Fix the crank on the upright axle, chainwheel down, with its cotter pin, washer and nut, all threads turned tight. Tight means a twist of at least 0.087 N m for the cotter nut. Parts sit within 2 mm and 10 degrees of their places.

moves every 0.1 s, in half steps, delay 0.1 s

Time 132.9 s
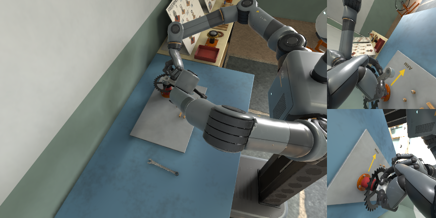C552 R506690444441573467563517424004t516531607i525558609m506544569r487540561e599637496 L523691424472594521459508409004t517468608i525441609m506455563r486457556e537608316

Rt501502500m500500504r500500504
Rt501503500i500496500m500500503r500500503
R499502498500500500500t501505500i500494500
R499502498502500501500i499494499
Rt500500499i500499499
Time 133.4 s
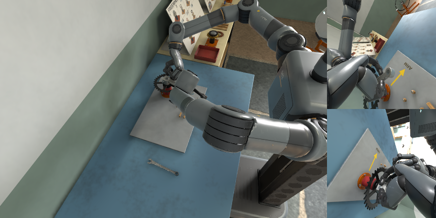C552 R506690444438572468563521425000t517534608i525557610m506544574r487540566e600637496 L523691424472594520459508409004t517468608i525441609m506455563r486457556e537608316

R498502499499500498500t501504497i500495496m500500499r500500499
Rt501509494i499491493m500500497r500500497
R498500501494500493500t502513493i499488492
R496500501475500468500t502513494m500500497r500500497
R493500504453500440500t501509496i499491495m500500497r500500497
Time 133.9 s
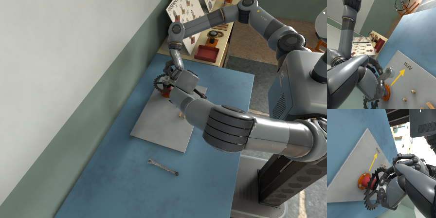C552 R506690444439573468563519425000t517534607i525556609m506544572r487540564e599637496 L523691424472594521459508409004t517468608i525441609m506455563r486457556e537608316

R491500505443500427500t502508497i500492495m500500497r500500497
R490502503445498428500t502509496i499491494m500500497r500500497
R494502500465498454500t503510495i499489493m500500497r500500497
R497502497485500481500t502508497i499491495
R499500496496502495500t501503499i500497498m500500501r500500501
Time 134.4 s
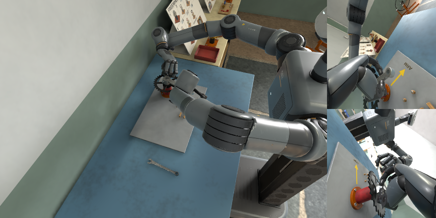C552 R506690444483574435556453432000t517535607i525556610m506544568r487540560e581651484 L523691424472594520459508409004t517468607i525441609m506455563r486457556e537608316

R499500496499500496500t500499500i500501500m500500502r500500502
R499500496502500499500t500499500i500502500
R501500496507500511500t500498500i500503500
R503500495528500536500t500498500
R507500494548500561500e571432555
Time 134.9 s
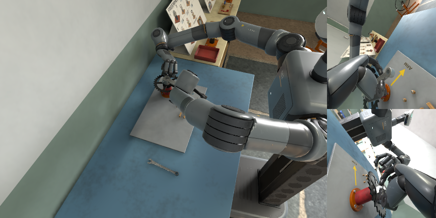C552 R506690444482574435556453431001t517534607i525557610m506544569r487540561e581651484 L523691424472594520459508409004t517468607i525441609m506455563r486457556e537608316

R509500493557500573500t499498501
R507500496555500572500t500503501i500496499m500499506r500500506
R503498497535500546500t500506500i499494499
R501498498514500519500t500506500m500500505
Rt500500499
